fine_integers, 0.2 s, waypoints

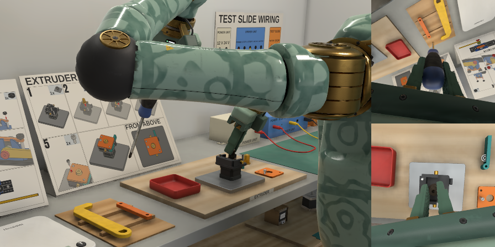R 486 -71 103, 39 9 -92, 23 -97 1, 15. L 426 262 291, 38 0 -92, 56 79 24, 29. Base. Camera -304 951 450, 66 -71 -22, -73 -69 4
48586,-7077,10252,-30167,-3609,-6222,1467,42562,26157,29063,8931,26193,1832,2885,0,0,0

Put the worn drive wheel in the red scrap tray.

48538,-7083,11801,-30170,-3597,-6219,0,42532,26158,29104,8927,26181,1836,0,1,-6,-2
